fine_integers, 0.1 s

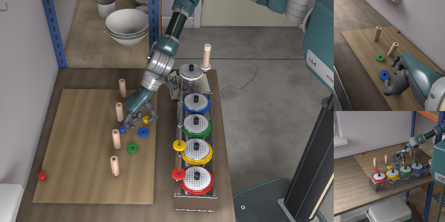R 561 -211 36, -3 25 -97, 99 11 0, 28, tips 16 17 107, 16 77 108, 6 43 74, -10 40 66, -22 39 59. Base. Camera 829 629 1047, -27 -63 -73, -92 38 1
56102,-21068,3598,-19683,-21890,-2445,2843,1610,1688,10659,1590,7734,10802,635,4327,7390,-997,4044,6610,-2152,3902,5935,0,0,0

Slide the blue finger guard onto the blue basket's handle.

56002,-20681,2542,-19748,-21971,-2376,2855,1604,1678,10656,1569,7744,10804,636,4332,7346,-1002,4060,6616,-2157,3929,5987,-5,-8,-2
